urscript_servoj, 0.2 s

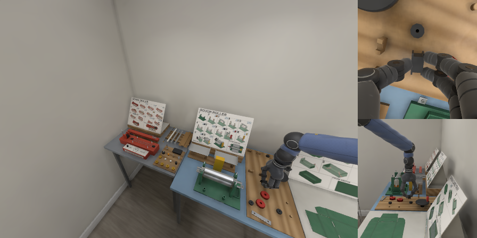R joints 96 43 -122 101 -62 -1 -51, 744 -301 59, 0 1 -100, -95 -30 0, 15, tips 0 -20 176, 15 19 178, -15 18 178. Torso joints 791. Base. Camera 139 30 826, 75 35 -56, 42 -91 -1
servoj([1.6738, 0.7499, -2.1230, 1.7611, -1.0786, -0.0179, -0.8905])
rq_move(230)
set_thumb([0.000, -0.020, 0.176])
set_index([0.015, 0.019, 0.178])
set_middle([-0.015, 0.018, 0.178])
set_torso([0.791])
set_base([0.000, 0.000, 0.0000])

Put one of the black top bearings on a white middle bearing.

servoj([1.6868, 0.7531, -2.1158, 1.7673, -1.0953, -0.0066, -0.8874])
rq_move(254)
set_thumb([0.000, -0.001, 0.168])
set_index([0.015, 0.004, 0.172])
set_middle([-0.015, 0.003, 0.172])
set_base([0.000, 0.000, 0.0001])
